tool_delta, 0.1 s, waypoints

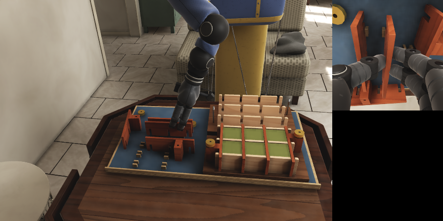R -14 650 862, -35 94 0, -16 -7 -98, 2, tips 0 -12 176, 15 12 177, -15 12 178. Camera 1493, -5 57 82, 100 8 0

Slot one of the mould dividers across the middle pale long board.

R499493434497503485498t500522488i500483492m500483492
